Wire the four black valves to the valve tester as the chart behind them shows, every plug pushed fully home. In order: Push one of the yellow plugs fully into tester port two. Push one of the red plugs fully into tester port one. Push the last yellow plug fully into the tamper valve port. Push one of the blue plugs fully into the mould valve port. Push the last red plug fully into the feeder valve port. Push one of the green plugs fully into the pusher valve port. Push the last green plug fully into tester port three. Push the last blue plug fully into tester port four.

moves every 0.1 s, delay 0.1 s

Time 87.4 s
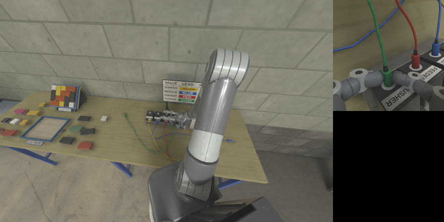C548 R516688382449584521422445531014t500478657i530626656m500515661r470626655e544540328

R504494497t500488502i500499501m500515499r500499501
R505487494t500493501m500516499
R499480495t500498501m500512500r500499501
R490475498m500502500
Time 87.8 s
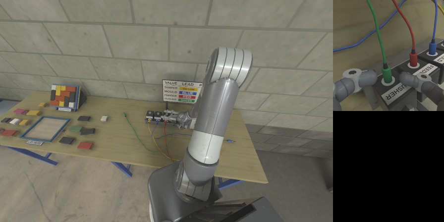C548 R517683380449584521422445531039t500469657i530625656m500531659r470625656e542537323

R475473505m500497500
R461473511m500495500
R455474514499499500500
R454475514500498499500
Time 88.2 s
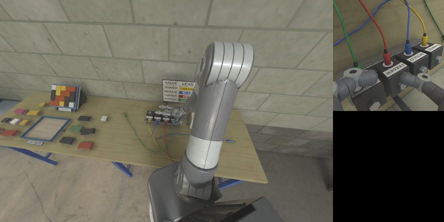C548 R503671384450584520422446531034t500471658i530625656m500528659r470625656e534531315

R453477512500496498500
R451479511500495498500
R449484510500494498500
R448487509500492497500
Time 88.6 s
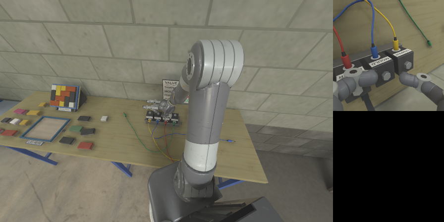C548 R481663389451586517418449525034t500471658i530625656m500527659r470625656e525530312

R448490508500491496500
R447493507500489495500
R446498506500487494500
R447503507501486493500
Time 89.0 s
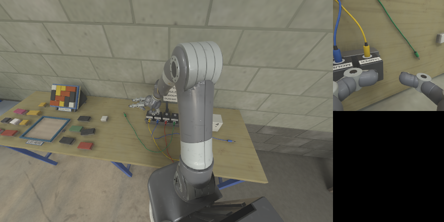C548 R458660392456590508411456511034t500471658i530625656m500527659r470625656e515533317

R448510509502485492500
R450514511502484492500e463522522
R453519514502484493500e462527523
R457523516503484493500
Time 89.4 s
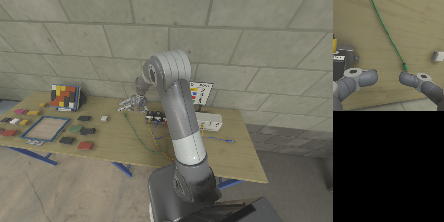C548 R436666397467594501406467488034t500471658i530625656m500527659r470625656e499543326

R462527517504485494500
R465528518504486494500
R469529518504486495500
R472530518505486495500
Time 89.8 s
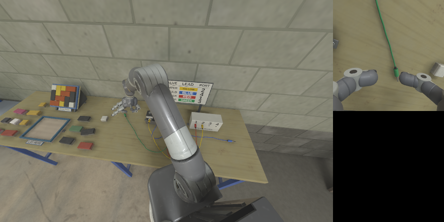C548 R421678404477597499409478465034t500471658i530625656m500527659r470625656e485559336

R474530518505487495500
R474530518505487496500
R474530518505487496500
R476529518505488496500
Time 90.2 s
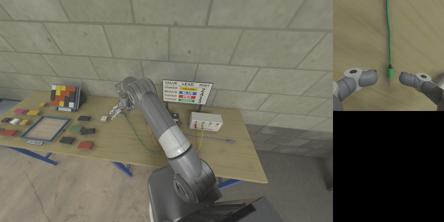C548 R409692412484599501417487446034t500471658i530625656m500527659r470625656e474577342

R481522514505490497500
R488515509504493499500
R494506505
hold
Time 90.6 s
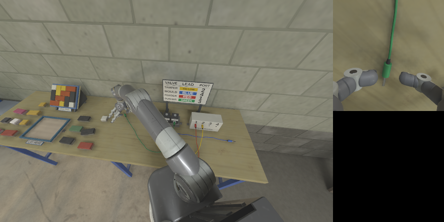C548 R403699417487599504423493437034t500471658i530625656m500527659r470625656e469589344

hold
hold
R501508500500500500500t500503500m500496501
R501516500
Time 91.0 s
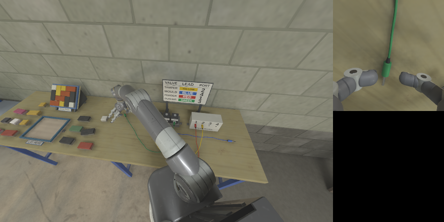C548 R403700417487599505423493437033t500471658i530625656m500527660r470625656e469589344

R500519500t500504500m500495500
R500516500t500504500m500495500
R501511500m500495500
R500508500t500502500m500495500
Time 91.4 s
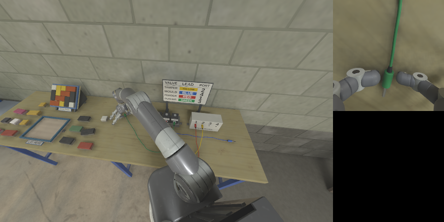C548 R403706417487599505423493437022t500476657i530625656m500521660r470625656e468593345

Rt500502501m500495500
Rm500495500
Rt500502502m500495500
Rt500503502m500495500
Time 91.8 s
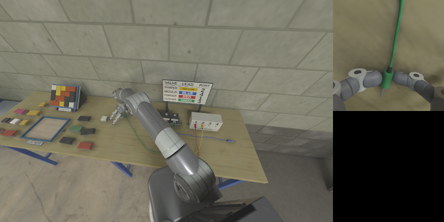C548 R403706418487599505423493437014t500478656i530625656m500515660r470625656e468594346

Rt500499502m500501500
Rt500504499i500497503m500491495r500497503
R499504498t500509496i500493506m500482489r500494506
R499499498t500514493i500493506m500475484r500493506
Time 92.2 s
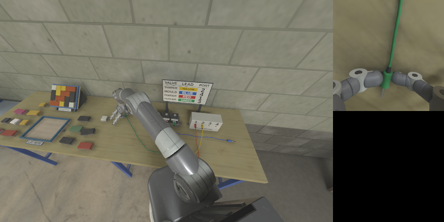C548 R403706417487599505423493437010t500479656i530623659m500512659r470623659e468594345

R499491498i500492506m500478485r500492506
R500483499t500516492i500492506m500477485r500492506
R501478500i500492506m500477486r500492506
R500480500i500492505r500492505
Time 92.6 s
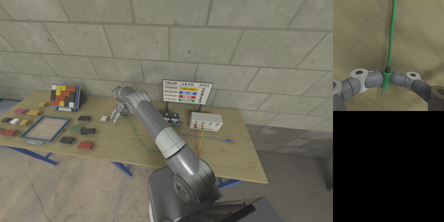C548 R403700417487599505423493437008t500480656i530613666m500512659r470613666e469589344

R500489500i500492505m500476485r500492505
Ri500492505r500492505
Ri500492505r500492505
R500500500i500493504r500492504
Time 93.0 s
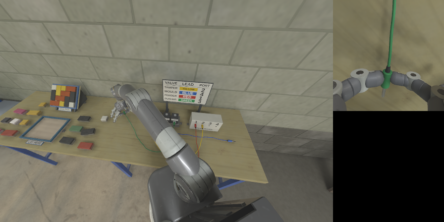C548 R403697417487599505423493437008t500481656i530603673m500512659r470603673e469588344

Ri500509494r500509494
Ri500515490r500515490
Ri500515490r500515490
Ri500514489r500515489
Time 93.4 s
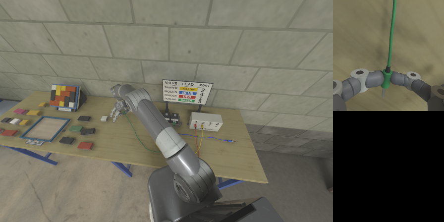C548 R403697417487599505423493437008t500481656i530614666m500512659r470613666e469588344

Ri500512490r500511491
Ri500509492r500509493
Rr500505496
hold
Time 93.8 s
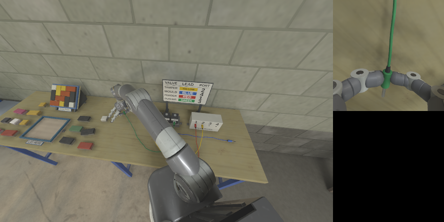C548 R403697417487599505423493437008t500481656i530625656m500512659r470626656e469588344

hold
hold
B497500495
B490500481
R502499500 B482501463
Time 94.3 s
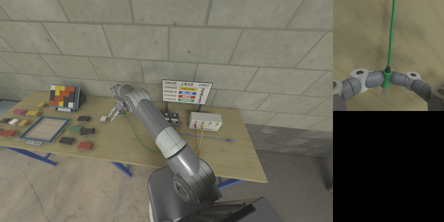C548 R403698416487599504423493437008t500481656i530626655m500512659r470626655e470588344

B476501451
R503499501 B475501450
B480501460
R499500500 B489500478
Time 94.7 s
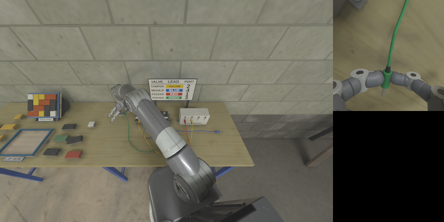C548 R403697417487599505423493437008t500481656i530626655m500512659r470626656e469588345

hold
R497501499
hold
hold
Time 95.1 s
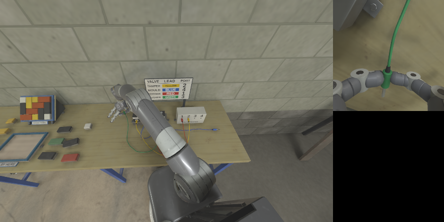C548 R403697417487599504423492437008t500481656i530626655m500512659r470626656e469588344

hold
hold
R506495499
R515488498499501501500
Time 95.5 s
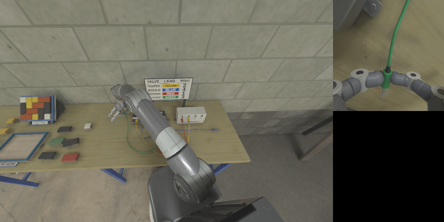C548 R404697416487599504423493437008t500481656i530626655m500512659r470626656e470586344

R527478498499503502500
R536471497498504503500
R540467496498503503500
R543466496498503503500
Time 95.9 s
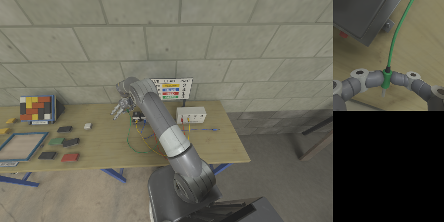C548 R418685415483598504420488441008t500481656i530626655m500512659r470626656e481570342

R543466495498504503500
R544467495497504503500
R546470494497504503500
R547473492497504503500
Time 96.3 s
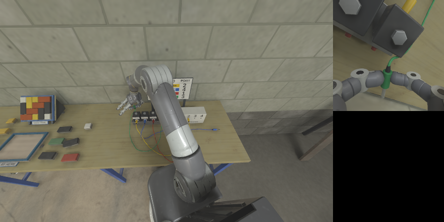C548 R437671413478597502418483446008t500481656i530626655m500512660r470626656e496554338

R548477489497504503500
R549480487497505503500e529475483
R549484486497505504500e528477481
R550487484497505504500
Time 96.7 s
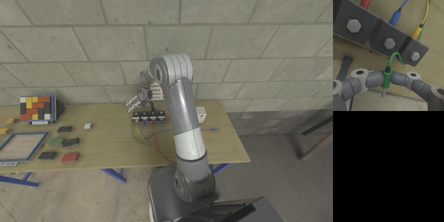C548 R458662407472596501415476453008t500481656i530626655m500512660r470626656e510542330

R551492482497505504500
R551495481498505504500
R550498481498505504500
R550500480498505504500
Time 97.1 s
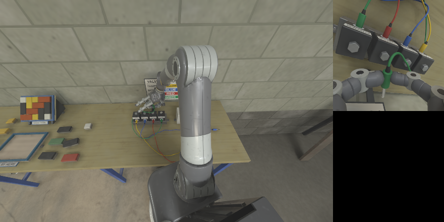C548 R481659399466594501414469460008t500481656i530626655m500512660r470626656e523535322

R551502479497505505500
R551503479497505505500
R551505481498505504500
R550507481499505504500
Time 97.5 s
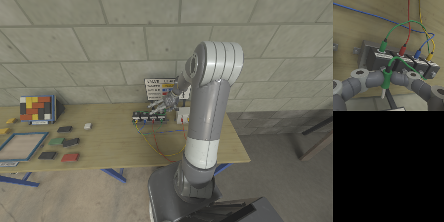C548 R503661390459591502413462468008t500481656i530626655m500512660r470626656e532531316

R551511481498505504500
R551513482498505504500
R550516484499505504500
R550519484499504504500
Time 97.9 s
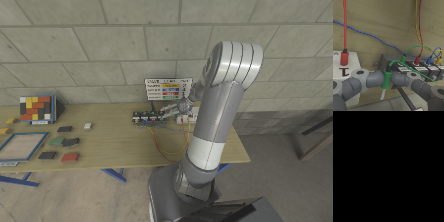C548 R524666383453588504414455476008t500482656i530626655m500513661r470626656e542532315

R551521484499504503500
R551523486499504503500
R542521488499503503500
R536520490499503503500e536514503
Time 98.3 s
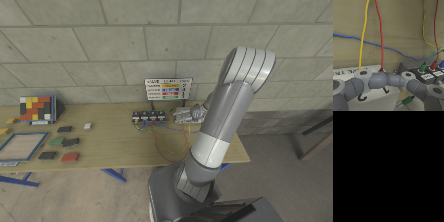C548 R544676376448585506416450481000t500487653i530626655m500504656r470626656e554537319

R535520492500503502500e544516497
R539523494500504502500e547521497
R534524499500503502500e542523500
R518519507500502501500e530520502
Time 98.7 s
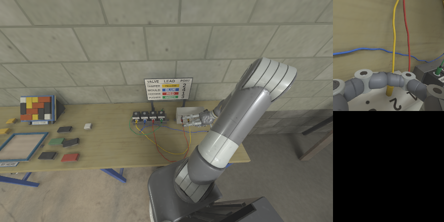C548 R560686374445583508417446485000t500487653i530626655m500504656r470626656e574546319

R505512511e517514503
hold
R500501501500500500500
hold
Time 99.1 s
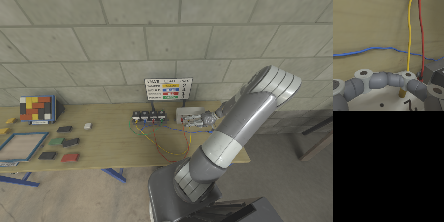C548 R561689377445583509417446486000t500487653i530626655m500504656r470626656e579550319

hold
R502492500t500492505i500499502m500515504r500498501e501497493
R504485499t500483505m500524504e502493486
R502479499500500499500t500483505m500524504e499489484
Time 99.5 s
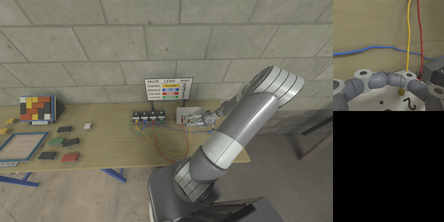C548 R562685377445583509417446486009t500482656i530626656m500514659r470624657e579548316

R494478499499500497500t500487503m500515502e493485483
R476484499499499493500t500494501m500505500r500501500e485482486
R458491499499499491500e472480494
R448494500499499489500e461479501
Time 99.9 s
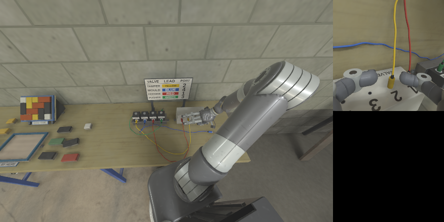C548 R553679377452588508412454486035t500470658i530625657m500528660r470626656e572541311

R446495500498499489500e456481503
R446496500498499490500t500501500m500499500
R447496500499499491500
R447496500499499492500
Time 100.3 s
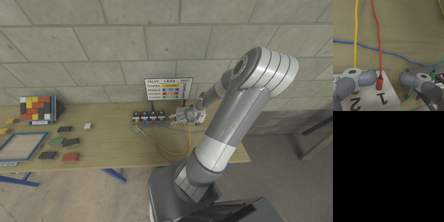C548 R530677376467594505406468486034t500470658i530625657m500527660r470625657e553533312

R447497499499500492500
R447498499499500493500
R447497500499500494500
R448498500499500495500
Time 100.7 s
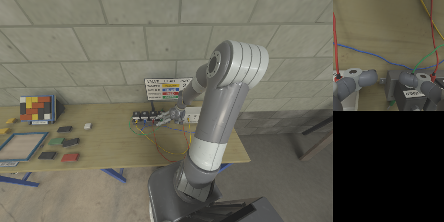C548 R507676376478597503403479486034t500470658i530625657m500527660r470625657e537531314

R447498500499500495500
R447499500500500496500
R447499499500500497500
R448499499499500497500
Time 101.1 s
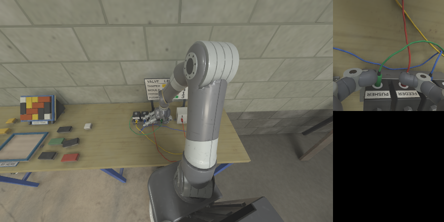C548 R484675376485599502402485486033t500470658i530625657m500527660r470625657e524532317

R447499500499500497500
R447500500500500496500
R447499499500500496500
R448499499500500497500
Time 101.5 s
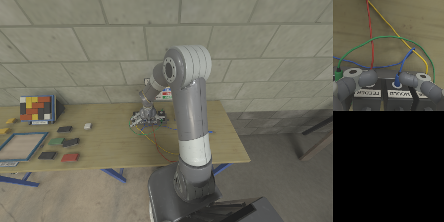C548 R460675376491600501401491487033t500470658i530625657m500527660r470625657e511536321

R448499500500499497500
R448499500499499497500
R447499500499500497500
R448499500500500497500
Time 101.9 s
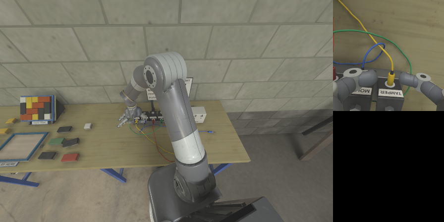C548 R437675376496600500401496486033t500470658i530625657m500527660r470625657e496543325

R453499499500500497500
R465500499500500498500
R478500500500500499500
R490499501
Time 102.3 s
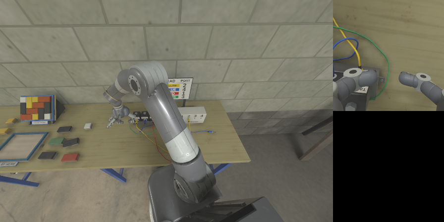C548 R422675375500600499401500486033t500470658i530625657m500527660r470625657e486549326

hold
hold
hold
hold
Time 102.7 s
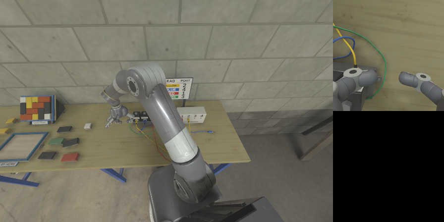C548 R421674376500600500401500486033t500470658i530625657m500527660r470625657e485549326

hold
R500500498500503499500
R501500497500506498500
R501500494500510497500
R501500492499514496500
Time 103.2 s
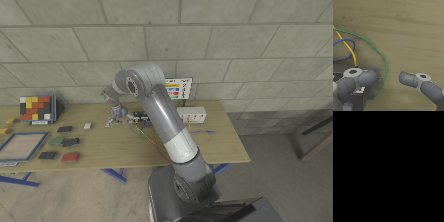C548 R421674375502600500400502493033t500470658i530625657m500527660r470625657e484549325

R501500491499516495500
R501500491499517494500
R501499492498517494500
R501499492498516495500
